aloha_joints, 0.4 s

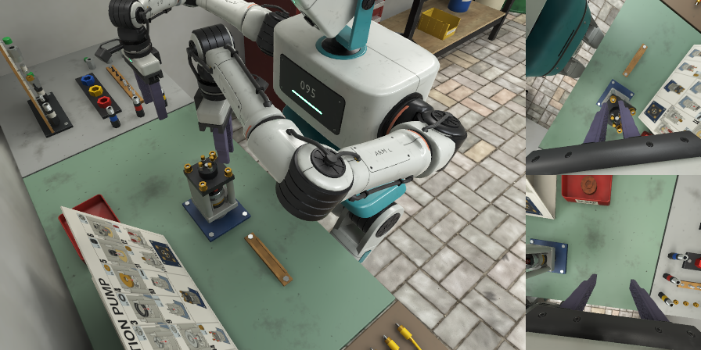R joints 118 75 -102 115 -77 100 -142, 377 -361 192, 0 0 -100, 4 -100 0, 77. L joints 106 4 -78 98 108 -100 -129, 330 -52 241, 0 0 -100, 72 70 0, 24. Torso joints 345. Base. Camera 574 458 815, -36 -54 -76, -82 57 -1
[1.856, 0.067, -1.365, 1.705, 1.884, -1.748, -2.245, 0.19, 2.062, 1.310, -1.787, 2.003, -1.348, 1.752, -2.482, 0.60, 0.345, 0.000, 0.000, 0.000]

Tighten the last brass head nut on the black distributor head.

[1.885, 0.239, -1.371, 1.854, 1.944, -1.733, -1.834, 0.47, 2.063, 1.309, -1.787, 2.004, -1.348, 1.752, -2.481, 0.60, 0.345, 0.000, 0.000, 0.000]
